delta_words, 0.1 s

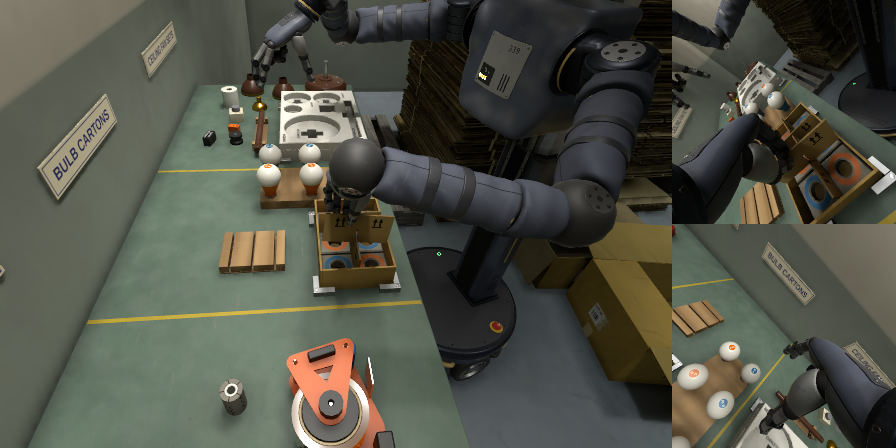R -103 312 826, 0 100 0, -94 0 -35, 96, tips 15 -12 123, 23 106 124, 6 106 125, -10 41 66, -21 39 60. L 45 447 513, -8 99 7, -9 7 -99, 0, tips 15 -39 123, 20 -52 126, 5 -51 124, -13 -48 122, -28 -49 109. Camera 574, 2 67 74, 100 -4 0

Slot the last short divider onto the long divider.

R right 0t500500500i499500500m499500500r500500500l500500500 L left 2 down 10 near 1 tipright 4t502481493i499514494m499503499r500503499l500500500
